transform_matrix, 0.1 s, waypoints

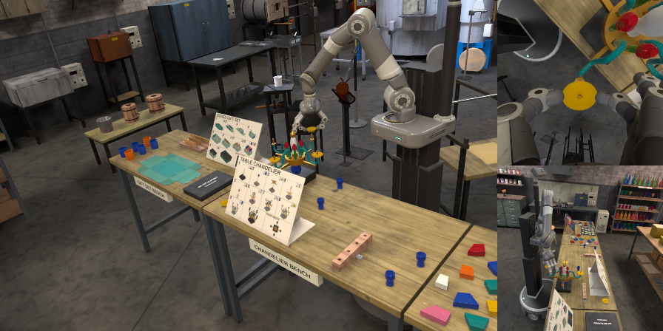R 283 -387 1106, 2 -1 -100, 82 -57 2, 48, tips 0 -37 162, 30 95 176, 0 34 165, -30 95 176. Base. Camera 1508 1206 1958, -40 -79 -46, -85 51 -14
matrix: 0.572 0.820 0.021 0.283 0.821 -0.571 -0.011 -0.387 0.003 0.023 -1.000 1.106; gripper: 0.048; thumb: 0.000 -0.037 0.162; index: 0.030 0.095 0.176; middle: 0.000 0.034 0.165; ring: -0.030 0.095 0.176
base: 0.000 0.000 0.000

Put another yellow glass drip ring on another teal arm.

matrix: 0.572 0.820 0.021 0.283 0.821 -0.572 -0.011 -0.388 0.003 0.023 -1.000 1.102; gripper: 0.033; thumb: 0.000 -0.028 0.160; middle: 0.000 0.020 0.160
base: 0.000 0.000 -0.001
